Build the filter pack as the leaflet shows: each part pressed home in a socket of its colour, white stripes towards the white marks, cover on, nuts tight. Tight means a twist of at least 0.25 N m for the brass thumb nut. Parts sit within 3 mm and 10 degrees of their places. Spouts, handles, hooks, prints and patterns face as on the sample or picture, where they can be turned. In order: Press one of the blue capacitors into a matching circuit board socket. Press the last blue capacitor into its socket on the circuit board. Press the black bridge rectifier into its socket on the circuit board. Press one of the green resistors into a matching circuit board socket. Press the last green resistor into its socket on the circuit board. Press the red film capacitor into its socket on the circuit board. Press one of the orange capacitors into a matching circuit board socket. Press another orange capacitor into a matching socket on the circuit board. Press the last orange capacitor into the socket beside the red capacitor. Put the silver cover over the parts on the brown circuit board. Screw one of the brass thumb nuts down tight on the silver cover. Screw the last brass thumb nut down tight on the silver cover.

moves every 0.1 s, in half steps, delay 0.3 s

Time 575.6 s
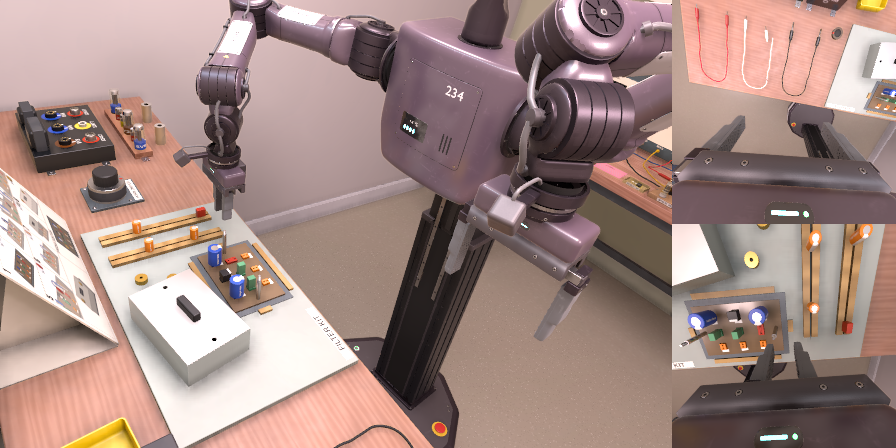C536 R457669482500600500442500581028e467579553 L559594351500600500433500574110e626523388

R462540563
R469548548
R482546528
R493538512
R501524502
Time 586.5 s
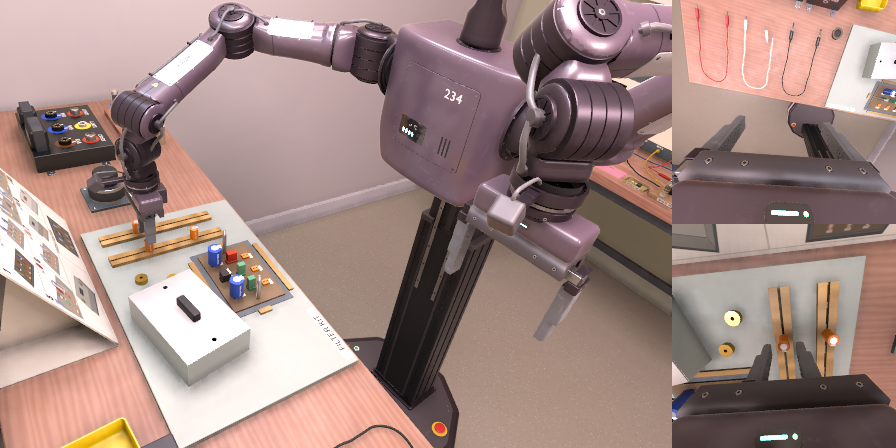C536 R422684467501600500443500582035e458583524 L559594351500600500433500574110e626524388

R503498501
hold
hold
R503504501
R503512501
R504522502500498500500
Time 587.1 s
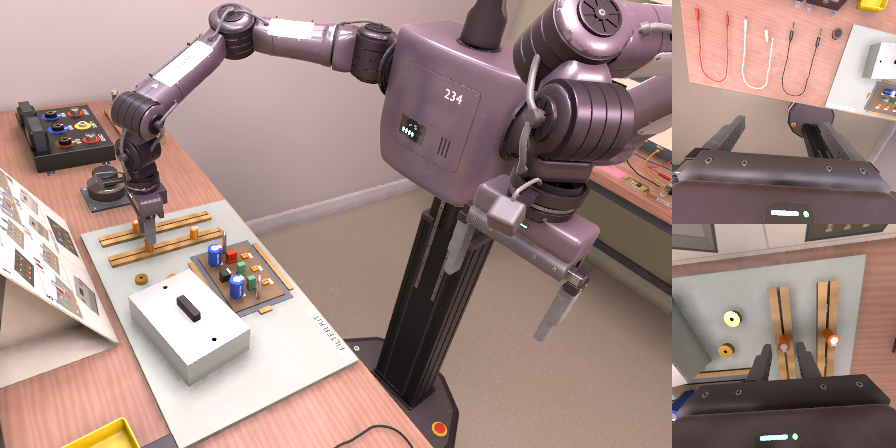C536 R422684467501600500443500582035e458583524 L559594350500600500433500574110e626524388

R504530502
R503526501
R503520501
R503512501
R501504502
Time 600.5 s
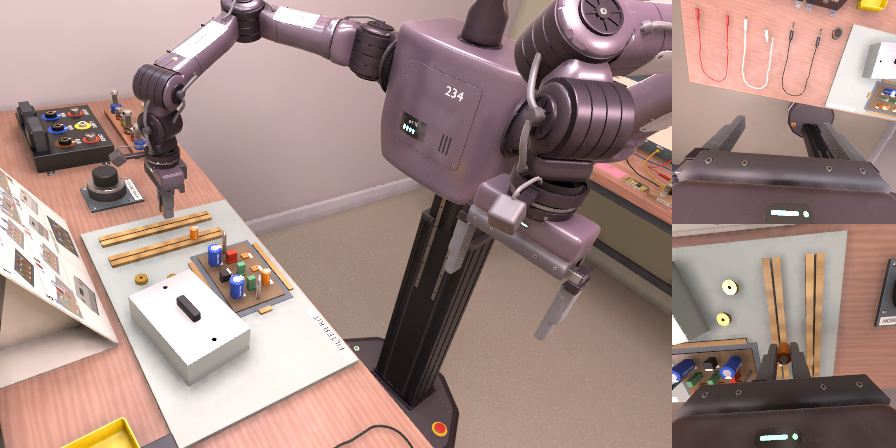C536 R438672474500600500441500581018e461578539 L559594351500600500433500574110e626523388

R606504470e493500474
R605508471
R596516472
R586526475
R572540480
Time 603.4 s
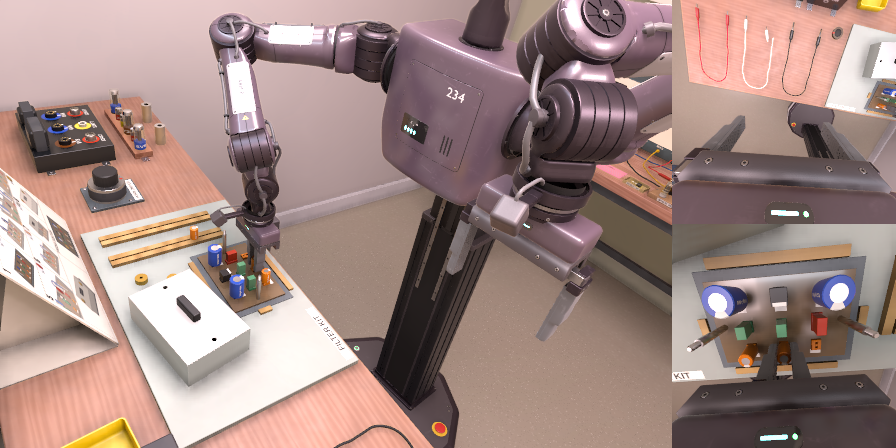C536 R482691461500600500441500581018e458588522 L560594351500600500433500574110e626523388

hold
hold
R500514504
R501506502500500500510
R501504502
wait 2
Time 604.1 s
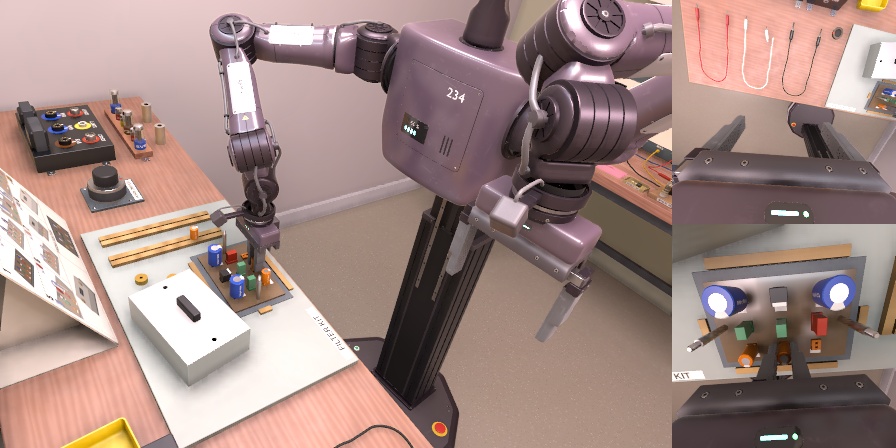C536 R482691461500600500441500581017e458588522 L560594350500600500433500574110e625523388

hold
hold
hold
hold
hold
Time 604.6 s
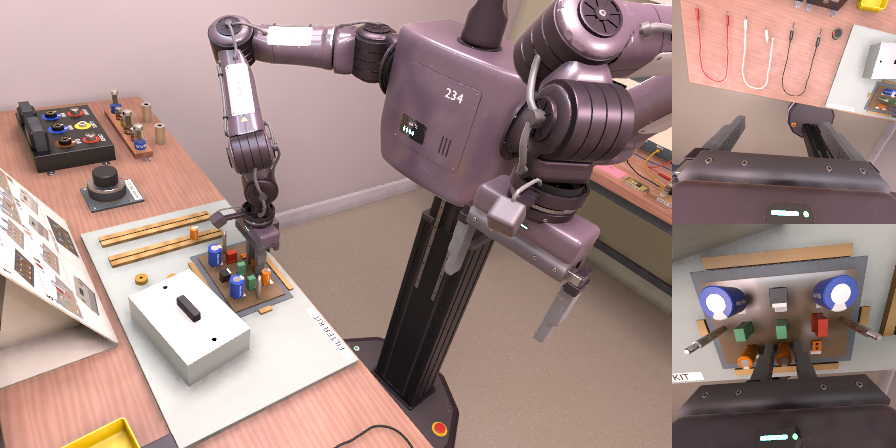C536 R482691461500600500441500581027e458588522 L559594350500600500433500574110e626523388

hold
R501490502
R501476502
R499456503
R495438503500502500508
R481422512e500460526
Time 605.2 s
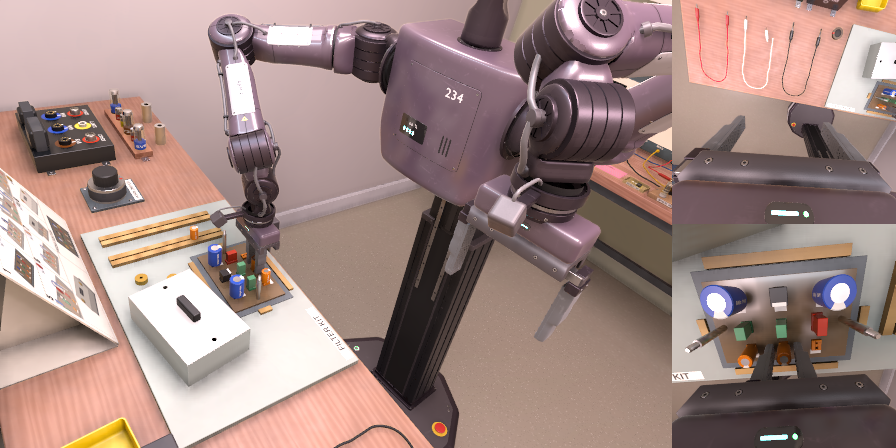C536 R482690461500600500441500581027e458587523 L559594350500600500433500574110e626523388

R465420523
R440438536
R420462546
R409482551500502500500
R406498553
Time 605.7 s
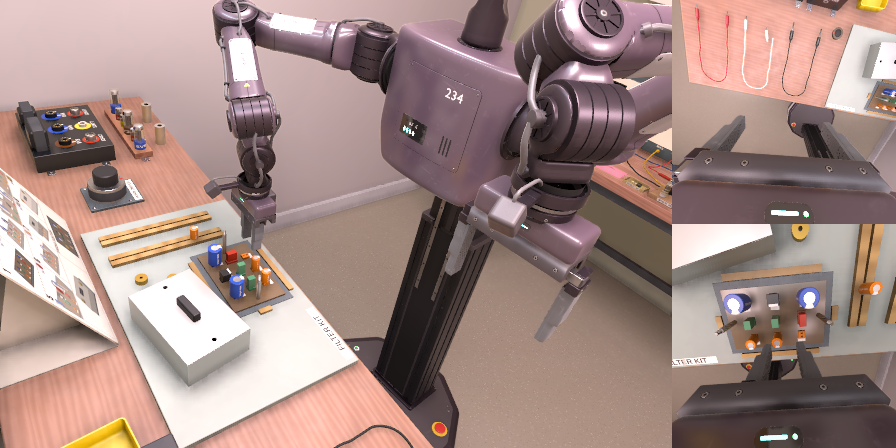C536 R474670465500600500442500581035e459579534 L560594350500600500433500574110e626523388

R412512552
R420526546501502502500
R440544536e502506503
R460556526e497508492
R480552513
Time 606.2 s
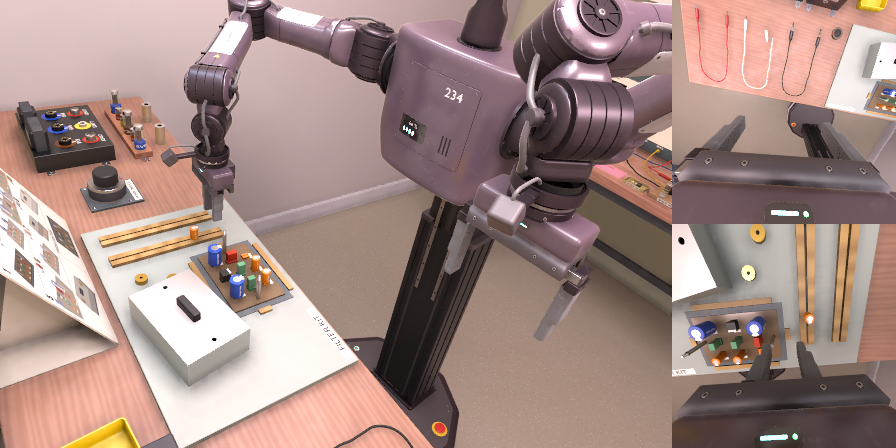C536 R451670478501600500443501582035e464580547 L559594351500600500433500574110e626523388

R493540504
R501524502
R503512501
hold
hold
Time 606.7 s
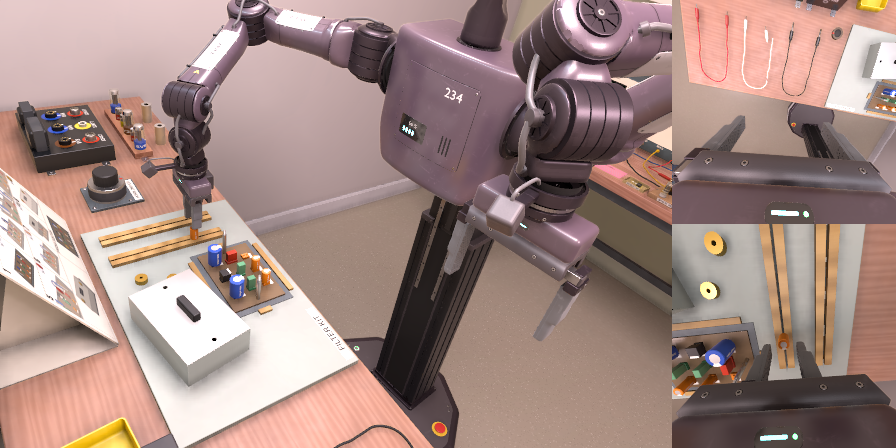C536 R443683482500600500443500582035e463582546 L559594350500600500433500574110e626523388

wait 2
R503504501
R503512501
R504522500500498500500
R504528500
R504526502
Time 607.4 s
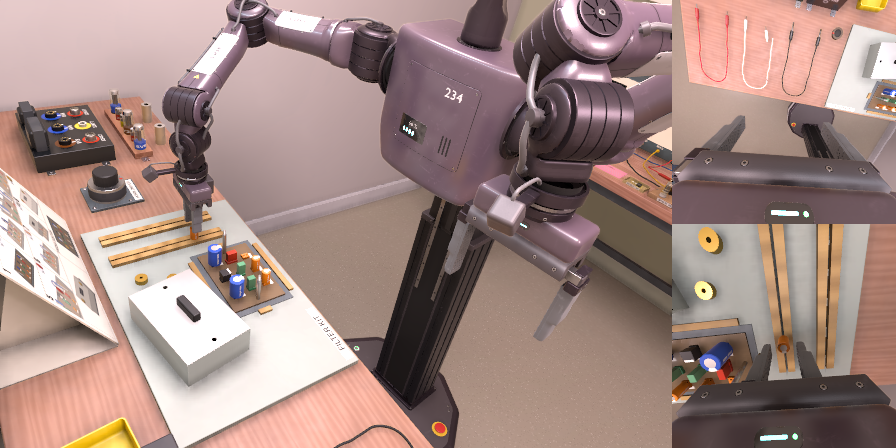C536 R443685482500600500443500582035e463583545 L559594351500600500433500574110e626523388

R501518502
R503512501
R503506501
hold
hold
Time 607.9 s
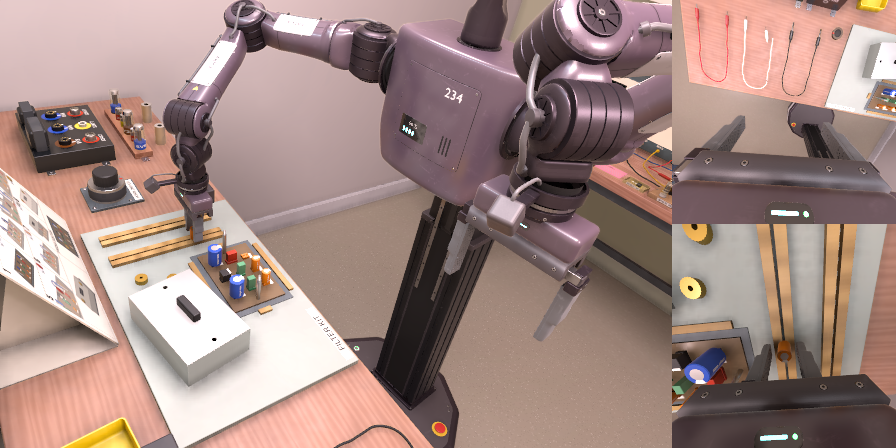C536 R443692482500600500443500582035e462585543 L559594351500600500433500574110e626523388

R501498502500500500465
hold
hold
R502498499
hold
hold
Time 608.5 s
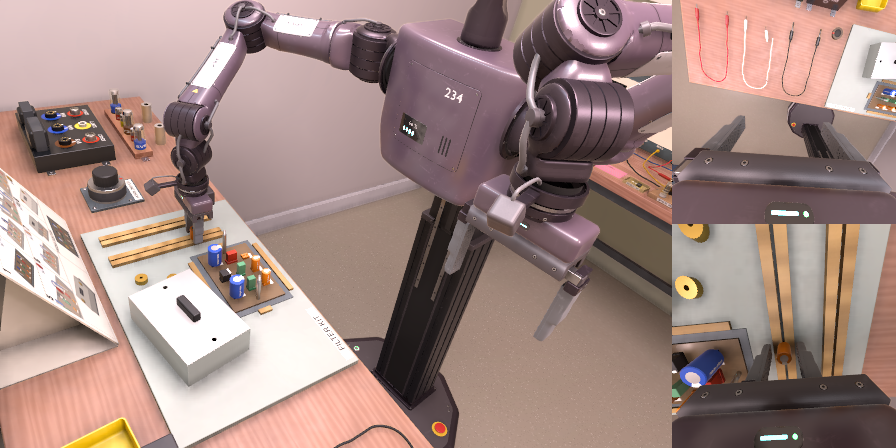C536 R443692482500600500443500582020e462585543 L559594351500600500433500574110e626523388

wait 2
R503490501
R503480501
R503462501
R507446500
R518434495e503478512
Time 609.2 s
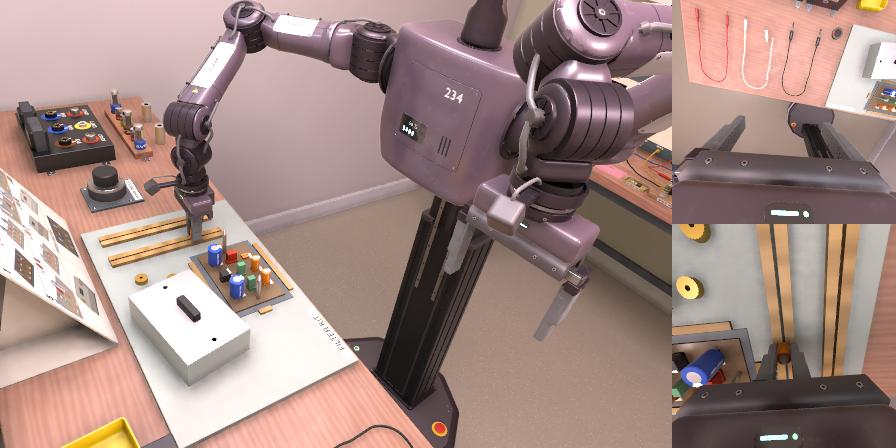C536 R443691482500600500443500582018e463584544 L559594351500600500433500574110e626523388

R531426489e504476509
R553434483e501482502
R572452475e496488491
R585478469
R589502469
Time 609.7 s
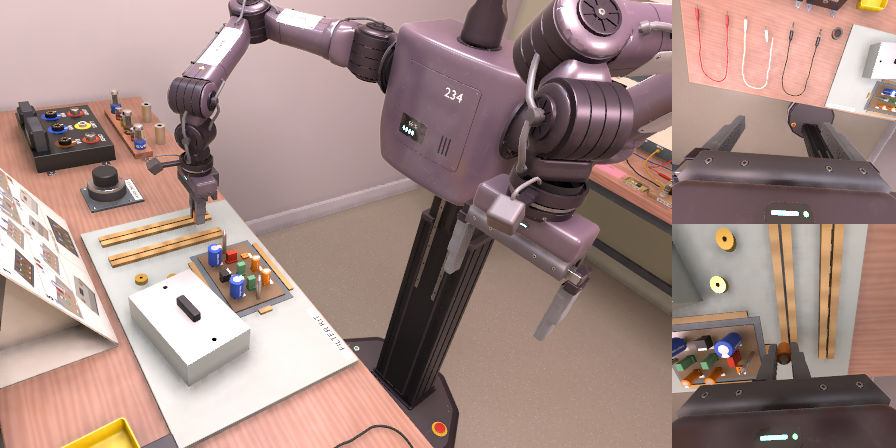C536 R450673480500600500443500582018e464579548 L559594351500600500433500574110e626523388

R581528471499498498500
R568546476
R545556485
R525556494
R511546498e495512477
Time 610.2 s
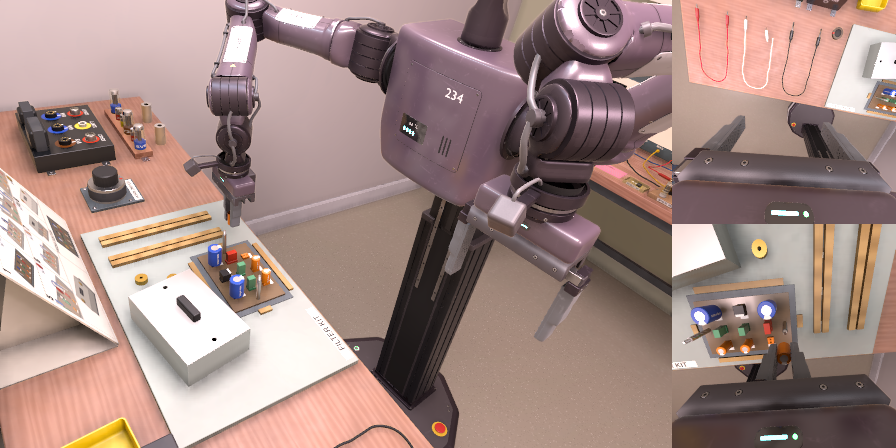C536 R472676472500600500442500581018e461581540 L559594350500600500433500574110e626523388

R504534500
R501518502
R502508503
R501502502
hold
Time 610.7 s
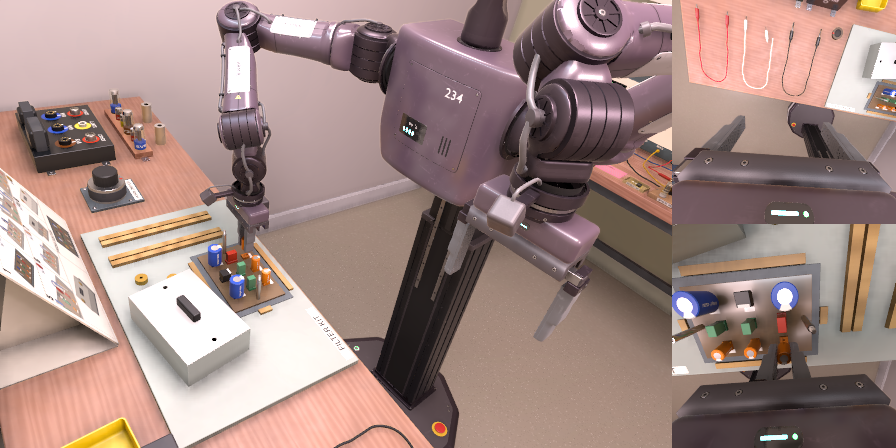C536 R475687471501600500442500581018e460585535 L559594350500600500433500574110e626523388

hold
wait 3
R501504502
R501508502
R501510502500502500500
R501510502
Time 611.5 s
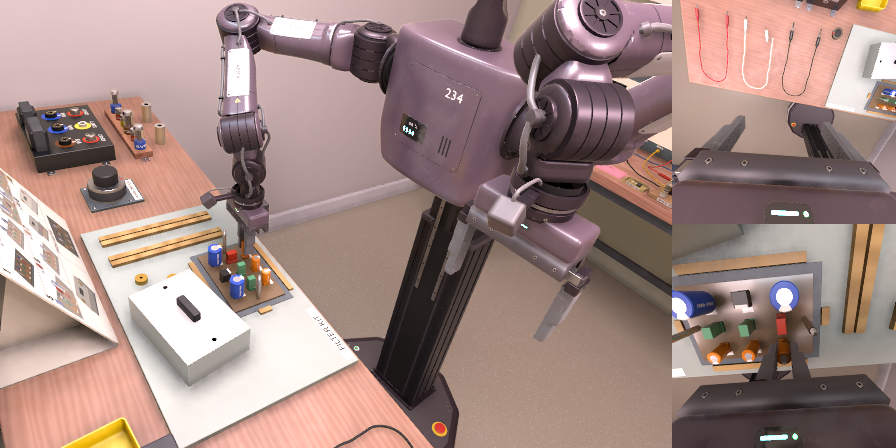C536 R475688471500600500442500581018e460585535 L559594350500600500433500574110e626523388

R501512502
R502514503
R502516503
R502516503
R503520505
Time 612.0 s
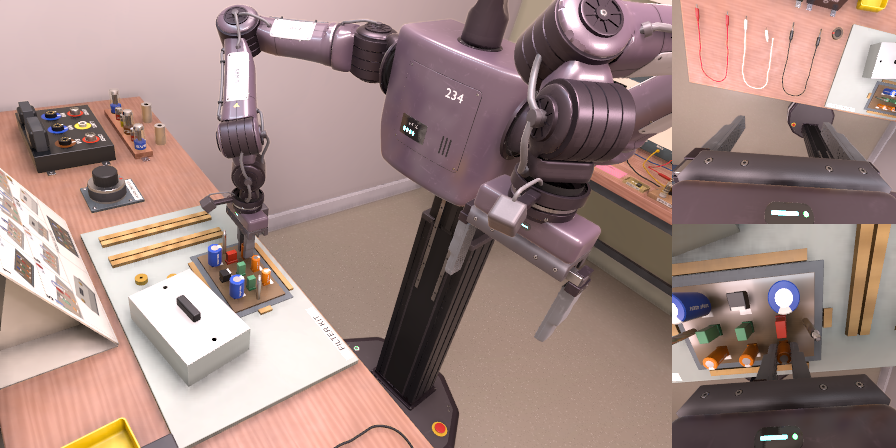C536 R475691471500600500443500582018e460586534 L560594350500600500433500574110e626523388

R503522505
R503524505
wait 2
R502514503
R501506502500500500510
hold
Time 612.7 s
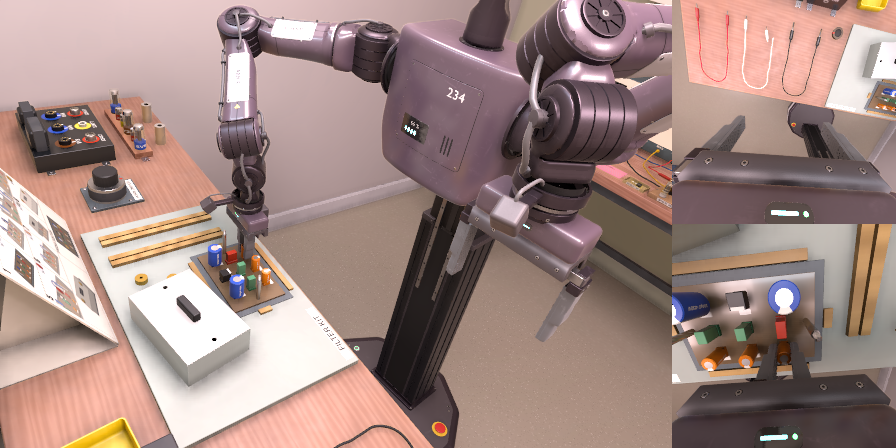C536 R475691471500600500443500582018e460586534 L560594350500600500433500574110e625523388

R501504502
hold
hold
hold
hold
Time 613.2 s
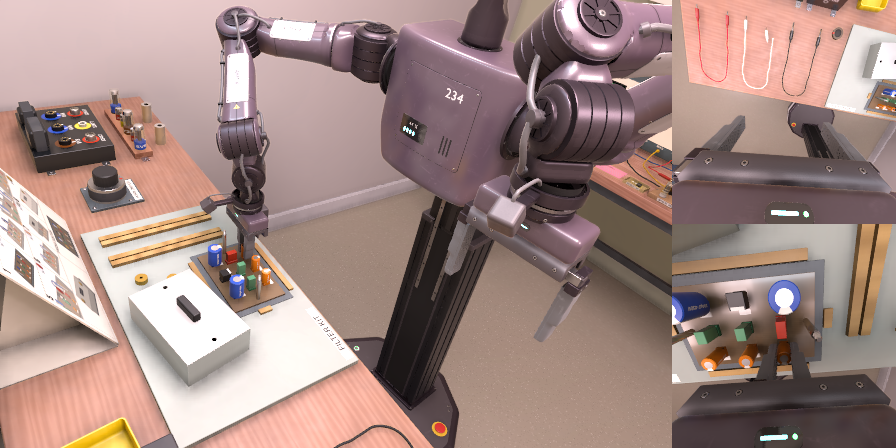C536 R475691471500600500443500582018e460587534 L560594350500600500433500574110e625523388

hold
hold
hold
R503490501
R503478501
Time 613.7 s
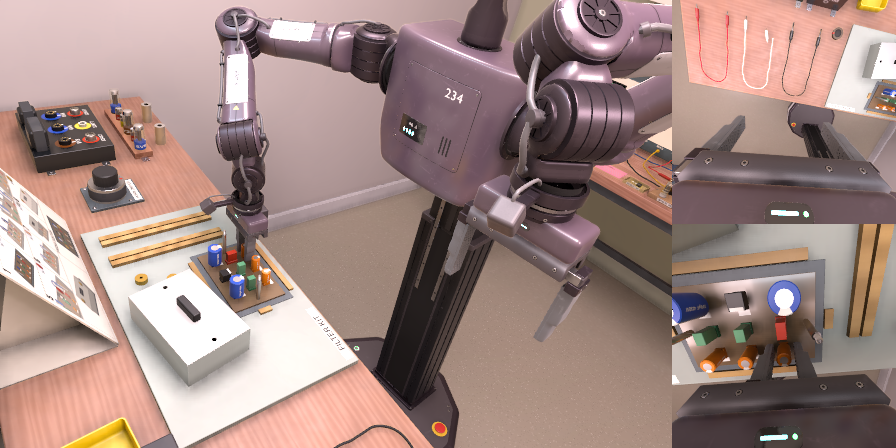C536 R475691470500600500443500582028e460587534 L559594350500600500433500574110e626523388

R500458500
R499442498500496500500
R497428488500486500500
R493422474500476500509e496466483
R488436455500462500500e491468460
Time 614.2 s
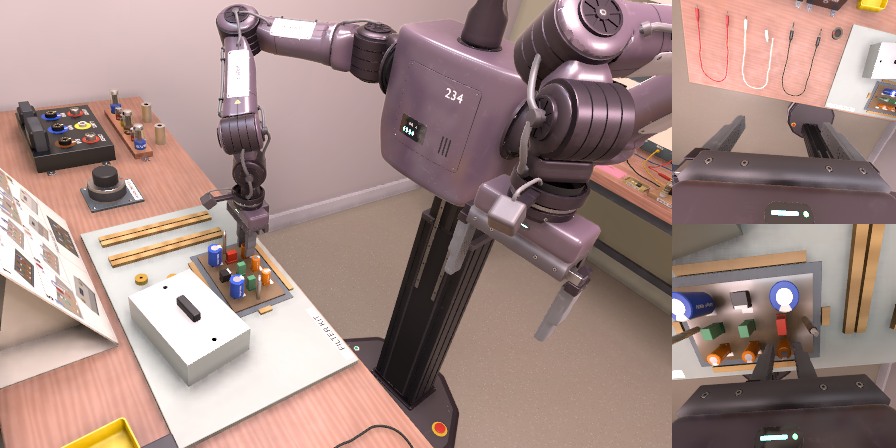C536 R475685470500600500442500582028e460584536 L559594350500600500433500574110e626523388

R483458440500448500500e489462435
R479480430502438499500e490464421
R477492424500434500500e494474416
R479500426500434500500
R480500428500434500500
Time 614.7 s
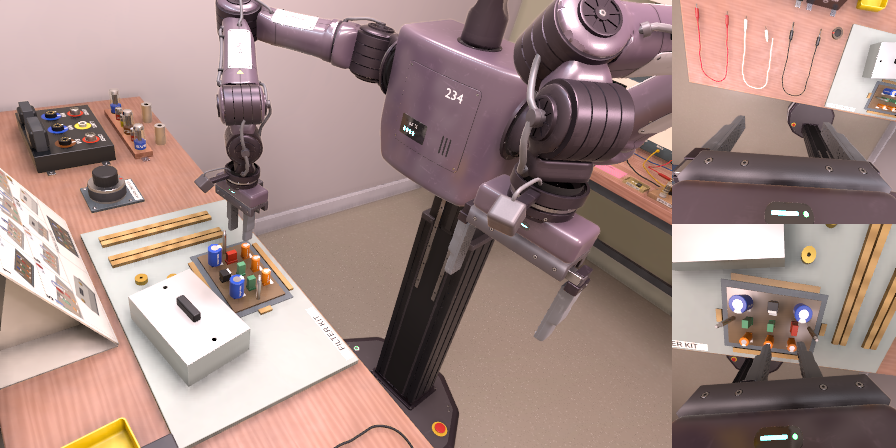C536 R470669457501600500414500551037e458574524 L559594350500600500433500574110e626523388

R480500428498434501500
R477498427498434501500
R477498427498434501500e516488421
R479498426498434501500
R478498429500436500500
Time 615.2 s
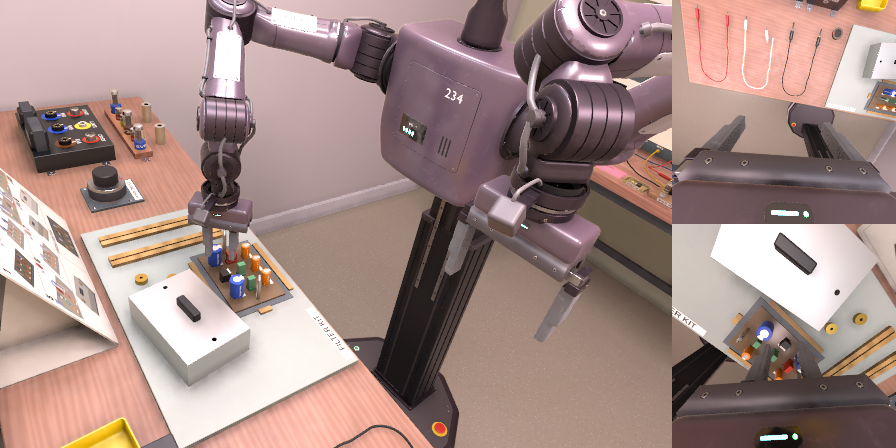C536 R465669438500600500400500497037e459572504 L559594350500600500433500574110e626523388

R479500435500438500500
R483502444498448501500
R487504458498462501500
R492512477498476501500
R496520491498486501500
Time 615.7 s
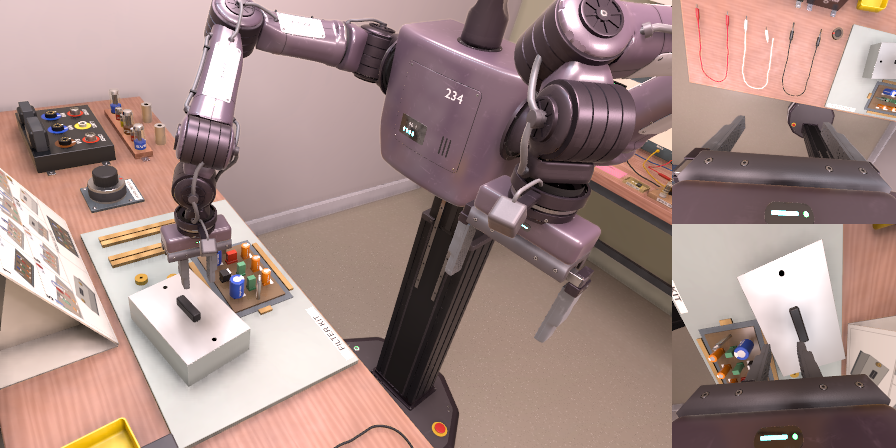C536 R459669417501600501420501440037e465570484 L560594350500600500433500574110e626523388

R497518499
R499510503
hold
R502502503
hold
